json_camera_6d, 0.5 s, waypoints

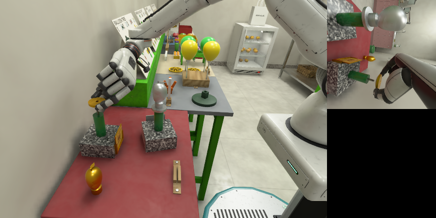R -215 -29 621, -76 65 -3, 44 48 -76, 32, tips 21 30 177, 22 101 178, 9 64 89, -14 61 79, -32 60 72. Base. Camera 506, 4 -85 -52
{"arm": {"position": [-0.215, -0.029, 0.621], "rotation": [0.478, 0.591, 0.650, 0.439, 0.480, -0.759], "gripper": 0.032, "thumb": [0.021, 0.030, 0.177], "index": [0.022, 0.101, 0.178], "middle": [0.009, 0.064, 0.089], "ring": [-0.014, 0.061, 0.079], "little": [-0.032, 0.060, 0.072]}, "base": [0.000, 0.000, 0.000]}

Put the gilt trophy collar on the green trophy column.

{"arm": {"position": [-0.216, -0.028, 0.623], "rotation": [0.479, 0.587, 0.652, 0.438, 0.484, -0.758], "gripper": 0.016, "thumb": [0.022, 0.044, 0.174], "index": [0.023, 0.089, 0.175], "middle": [0.009, 0.064, 0.090], "ring": [-0.014, 0.061, 0.079], "little": [-0.031, 0.060, 0.072]}, "base": [0.000, 0.000, 0.000]}
